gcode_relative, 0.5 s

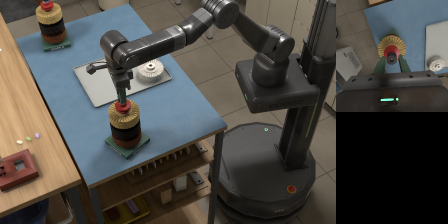R 701 231 259, 0 0 -100, 15 -99 0, 37. Base. Camera 730 1383 1428, -11 -66 -74, -98 18 -2

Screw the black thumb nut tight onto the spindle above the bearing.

G91 G1 X0.3 Y0.0 Z0.0 A0.0 B0.0 C-3.0 S0.0
